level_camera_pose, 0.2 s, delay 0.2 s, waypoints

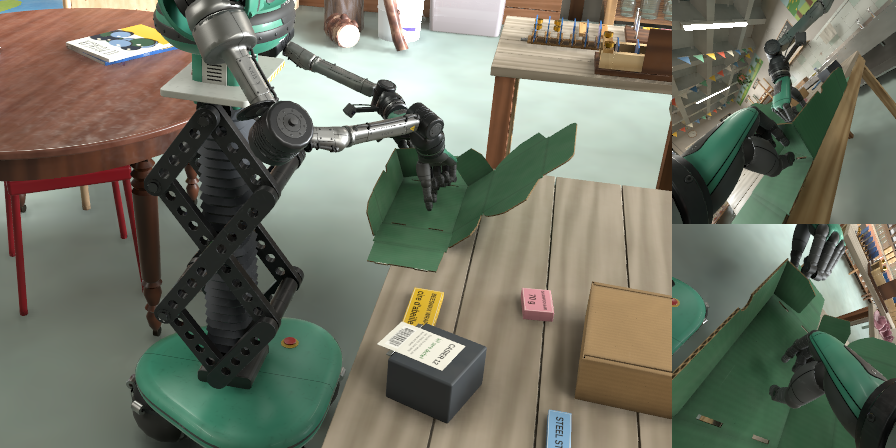R 232 887 1750, 12 97 -20, 27 16 95, 26, tips 15 18 124, 15 75 126, 6 43 74, -10 40 66, -21 39 59. L 202 864 1910, 28 75 -60, -21 66 72, 3, tips 15 -33 124, 16 -59 125, 7 -44 74, -10 -40 66, -22 -39 60. Base. Camera 1710, 1 48 88, 100 -3 0
R558722688512597480527516595026t500500500i500500500m500500500r500500500l500500500 L550716728528575440479566572003t500500500i500500500m500500500r500500500l500500500 B500500500

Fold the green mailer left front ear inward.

R557724687509597478527518595028t500501500i501504501m500501500l500499500 L546717719528575440479566572005t499500500i499496501m499500500r500499500l501500500
